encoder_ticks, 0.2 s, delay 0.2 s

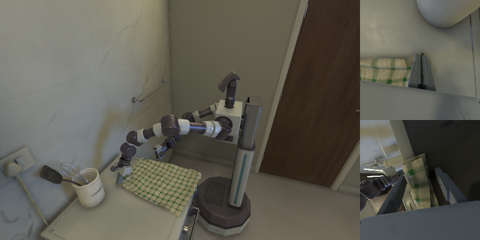R joints 69 -12 -103 66 7 -16 -14, 552 375 836, 41 88 -23, -9 -21 -97, 70. L joints -62 143 10 58 -43 20 2, 605 635 865, 19 43 -88, 91 -41 0, 2. Torso joints 600. Camera 15 1168 1683, 30 -83 -48, -94 -33 -1
2827,1915,880,2802,2127,1866,1894,70,1344,3669,2164,2713,1563,2274,2076,2,600

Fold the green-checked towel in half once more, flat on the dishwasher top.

2850,1925,898,2836,2102,1845,1906,29,1349,3668,2163,2717,1562,2273,2075,0,600
